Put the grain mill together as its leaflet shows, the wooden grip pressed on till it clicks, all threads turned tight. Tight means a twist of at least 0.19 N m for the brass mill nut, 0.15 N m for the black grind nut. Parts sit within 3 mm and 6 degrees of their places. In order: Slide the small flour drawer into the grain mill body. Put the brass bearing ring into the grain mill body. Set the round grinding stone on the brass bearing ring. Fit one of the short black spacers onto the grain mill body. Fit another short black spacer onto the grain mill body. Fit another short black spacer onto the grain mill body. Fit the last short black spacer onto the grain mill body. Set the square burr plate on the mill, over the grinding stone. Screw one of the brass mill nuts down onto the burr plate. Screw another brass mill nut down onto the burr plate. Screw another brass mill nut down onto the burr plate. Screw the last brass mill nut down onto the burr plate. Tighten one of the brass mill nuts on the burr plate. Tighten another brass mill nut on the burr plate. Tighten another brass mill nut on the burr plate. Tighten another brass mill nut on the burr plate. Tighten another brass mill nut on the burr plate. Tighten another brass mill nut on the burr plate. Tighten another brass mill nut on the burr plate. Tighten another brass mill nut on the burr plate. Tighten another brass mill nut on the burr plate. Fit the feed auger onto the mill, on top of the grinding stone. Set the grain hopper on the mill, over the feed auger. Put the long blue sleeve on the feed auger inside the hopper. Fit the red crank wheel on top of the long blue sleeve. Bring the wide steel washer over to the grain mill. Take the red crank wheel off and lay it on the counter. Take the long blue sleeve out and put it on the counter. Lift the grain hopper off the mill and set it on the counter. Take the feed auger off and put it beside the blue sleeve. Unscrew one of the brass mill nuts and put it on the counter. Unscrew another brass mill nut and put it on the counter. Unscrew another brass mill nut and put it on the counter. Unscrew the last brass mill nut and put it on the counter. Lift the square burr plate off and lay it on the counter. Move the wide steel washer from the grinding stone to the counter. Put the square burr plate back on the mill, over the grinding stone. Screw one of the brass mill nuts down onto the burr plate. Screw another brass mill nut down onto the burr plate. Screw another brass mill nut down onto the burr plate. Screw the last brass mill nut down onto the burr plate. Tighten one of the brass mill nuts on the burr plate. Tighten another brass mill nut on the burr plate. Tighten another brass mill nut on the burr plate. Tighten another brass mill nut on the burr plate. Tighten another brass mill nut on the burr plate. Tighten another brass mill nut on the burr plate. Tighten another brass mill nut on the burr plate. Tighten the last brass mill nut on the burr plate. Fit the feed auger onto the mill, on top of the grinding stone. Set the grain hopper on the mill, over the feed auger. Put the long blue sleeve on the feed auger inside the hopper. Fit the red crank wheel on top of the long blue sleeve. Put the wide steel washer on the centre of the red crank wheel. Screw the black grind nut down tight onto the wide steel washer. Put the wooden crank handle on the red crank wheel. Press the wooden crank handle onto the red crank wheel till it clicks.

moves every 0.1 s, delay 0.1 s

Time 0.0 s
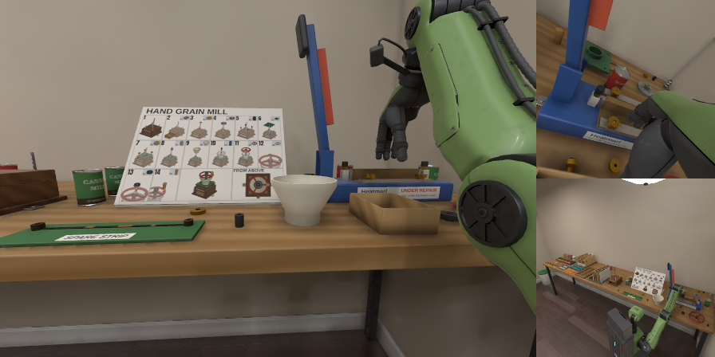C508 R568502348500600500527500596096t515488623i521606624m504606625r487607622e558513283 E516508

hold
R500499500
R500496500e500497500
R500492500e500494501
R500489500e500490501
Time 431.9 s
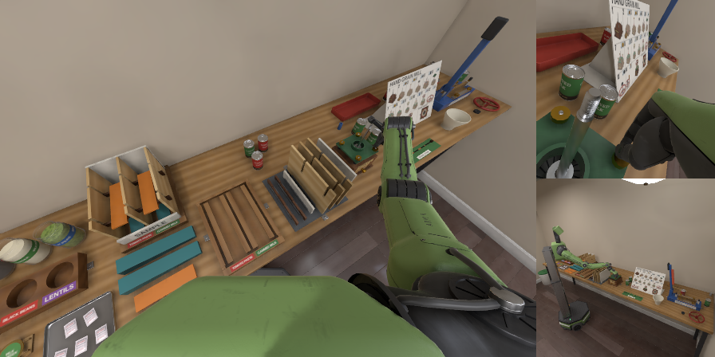C558 R623650387494599509580499560000t519548622i516558624m506544573r490540565e584599297 E500558

Ri505474487m500500497r500500497
Rt500522486i505475487m500500497r500500497
Rt499516490i504481490m500500497r500500497
Rt498512493i503483493
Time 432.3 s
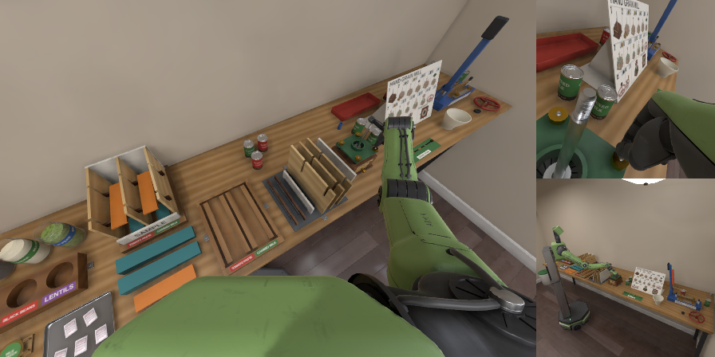C558 R624650387494599510580499560000t520550621i516557624m506544569r490540560e584599297 E500558

R500500500t497501498i501492497m500500501r500500501
Rt496483503i500506501m500500502r500500505
Rt496474504i499514502m500500502r500500506
R500501499m500500502r500500505
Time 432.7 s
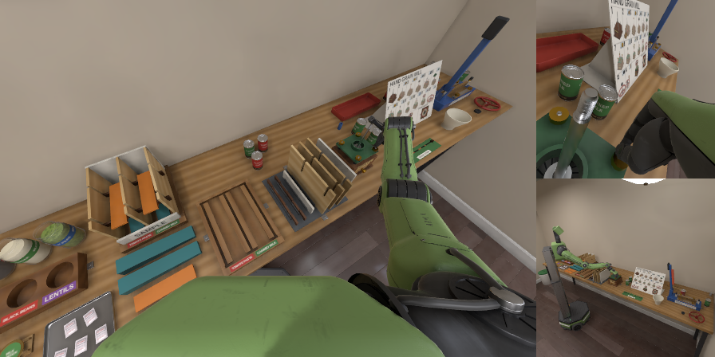C558 R623650387494599510580499561000t519547621i516558624m506544569r490540561e583599297 E500558

Rt496479503i499508501m500500502
Rt496484501m500500502
Rt499496500m500500502
R500499500t500502500m500500502
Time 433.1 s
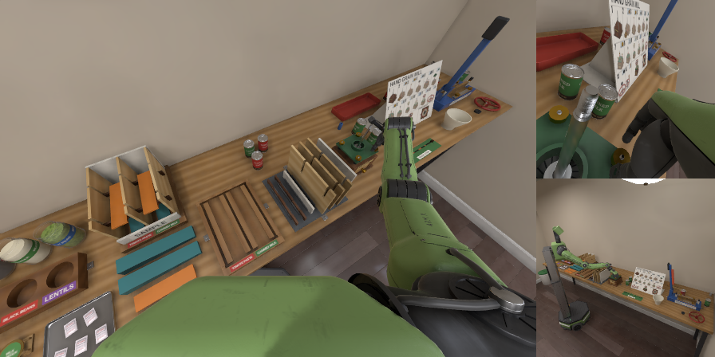C558 R624651387494599509580499560022t515520625i515571626m506544571r490540566e583599297 E500558

Rm500500502
Rm500500502
R500497500
R500492500500501500500
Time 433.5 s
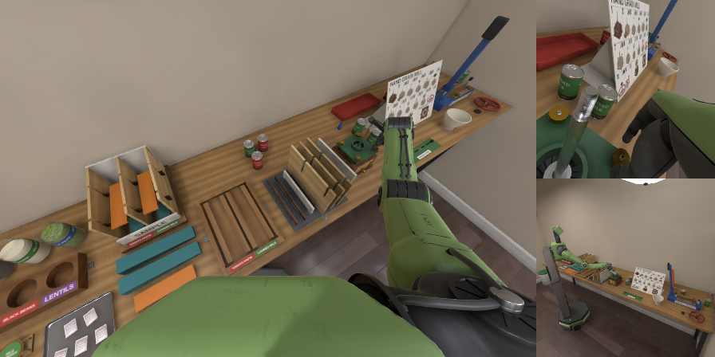C558 R624651387494599509580499560020t515522625i515571626m506543574r490540566e584599297 E500558

R499480500
R497469500499499498500
R491466500497493495500
R485470500495487493500
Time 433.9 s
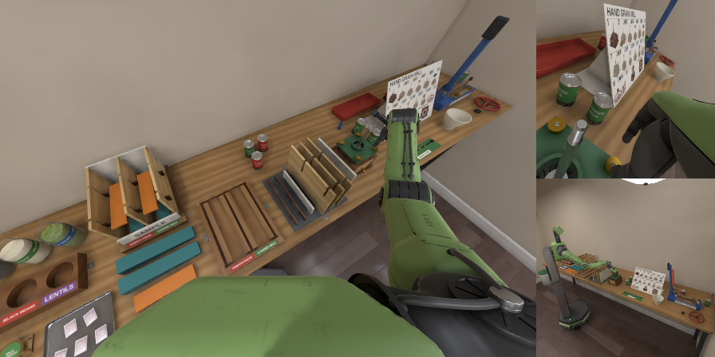C558 R623641387496600508579498561020t515522625i515571626m506543574r490540566e584599296 E500558

R483476499494485492500
R483479498494484492500
R483480496495484491500
R483480495495484491500
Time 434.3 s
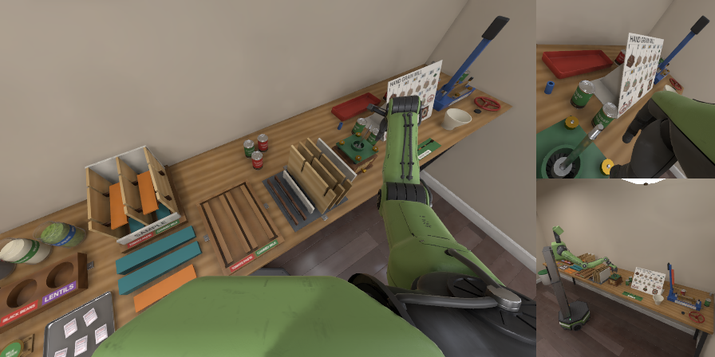C558 R617631386507600501563495577020t515522625i515571626m506543574r490540566e584600295 E500558

R483480494494484491500
R483480494494485491500
R483481492495485491500
R484481491495485491500
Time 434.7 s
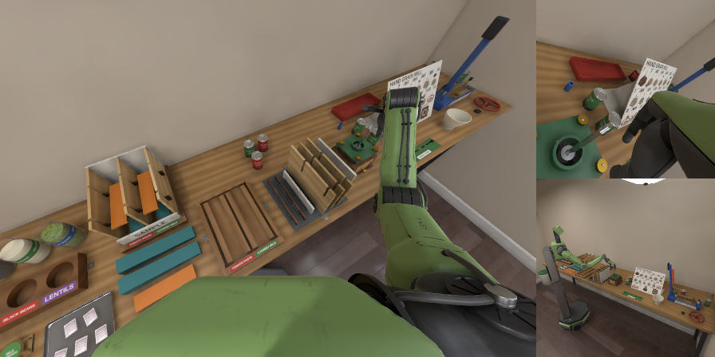C558 R610622383521598497543494590020t515522625i515571626m506543574r490540566e582603294 E500558

R484481490495485491500
R484481489495485490500
R484482488495485490500
R485487487495485490500
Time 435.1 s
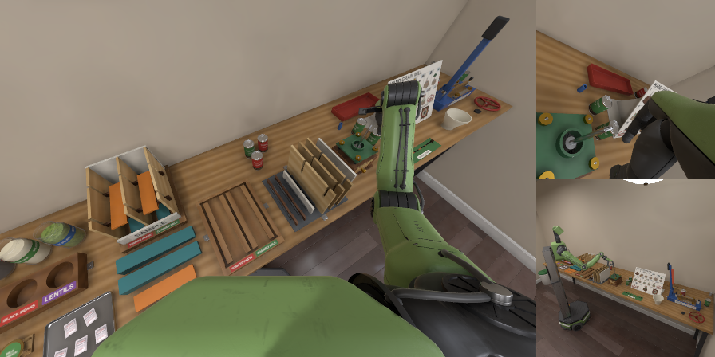C558 R604614378535593496521496598020t515522625i515571626m506543574r490540566e581605293 E500558

R486503488495486491500
R489522490496489493500
R494541494498493496500
R498551498499495499500
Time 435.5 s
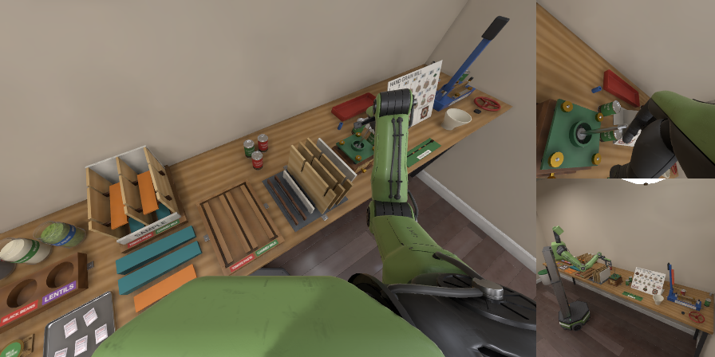C558 R600621373547588499502500600020t515522625i515571626m506543574r490540566e579612286 E500558

R499554499500497500500
R499551500500497500500
R499542499500497500500
R500530499500498500500
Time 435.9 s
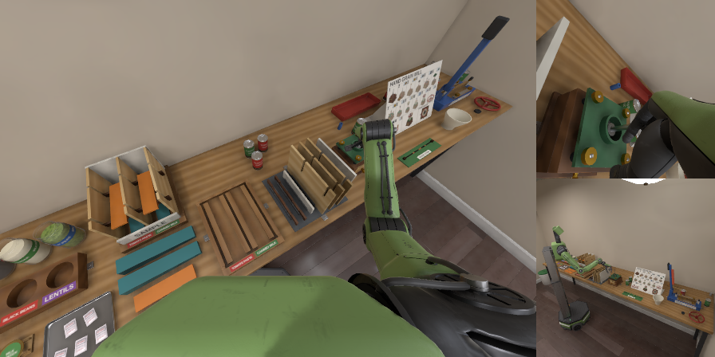C558 R600640373547588501497501600020t515522625i515571626m506543574r490540566e578617280 E500558

R500515500
hold
hold
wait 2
R499509500500497498500
